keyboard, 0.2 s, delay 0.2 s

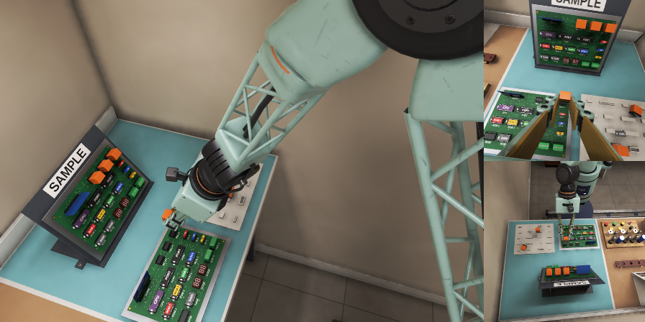R -182 793 465, -47 87 15, 31 0 95, 26. Camera 907, -1 77 64, 100 1 0

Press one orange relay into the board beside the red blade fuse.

> f19 x9
